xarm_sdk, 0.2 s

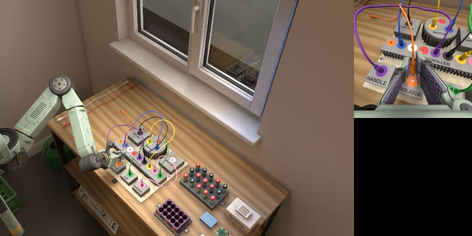R 639 -189 871, 76 22 -62, 28 -96 0, 12. Base. Camera 74 -1058 2170, 52 47 -71, 71 -71 4
arm.set_servo_cartesian([639.0, -189.4, 871.4, 179.7, -52.0, 16.7])
arm.set_gripper_position(84)
base.move(0.0, 0.0, 0.0)

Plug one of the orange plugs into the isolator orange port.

arm.set_gripper_position(69)
